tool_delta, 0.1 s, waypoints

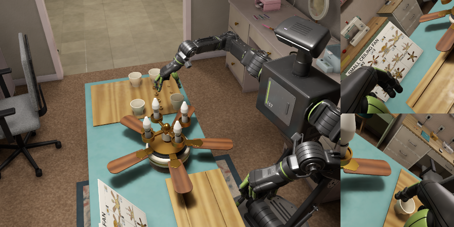R -44 981 1421, 0 100 -1, -99 0 -13, 92, tips 14 -8 124, 23 97 127, 6 101 126, -10 40 66, -21 39 60. L 235 852 653, 0 100 1, 98 1 -18, 48, tips 15 -15 124, 24 -78 125, 6 -79 126, -9 -40 66, -22 -39 60. Base. Camera 1220, -2 63 78, 100 4 0

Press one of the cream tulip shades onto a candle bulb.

R435471530501500476501t500500500i500504499m500499500r500500499l501500499 L500499501500500500501t500501500i500500500m500499500r500500500l501501499 B500500500
